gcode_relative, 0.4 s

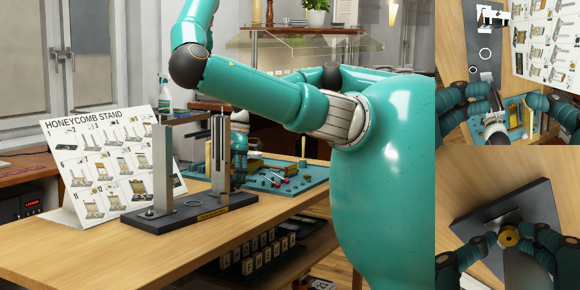R 460 148 54, -3 21 -98, -96 26 8, 24, tips 0 -21 145, 12 21 146, -12 20 145. L 428 321 364, 31 -1 -95, 94 12 31, 38, tips 0 28 129, 12 -27 131, -12 -27 131. Base. Camera -744 1210 480, 75 -63 -19, -64 -77 0

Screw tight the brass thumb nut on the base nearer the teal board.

T1 G91 G1 X-0.4 Y1.9 Z0.8 A-2.7 B-9.8 C49.1 S20.5
T1 M100 (thumb) 0.0 0.4 0.6
T1 M100 (index) 0.0 -1.5 0.0
T1 M100 (middle) 0.0 -0.1 1.1
T2 G91 G1 X0.0 Y0.0 Z0.0 A0.0 B0.0 C0.0 S38.2
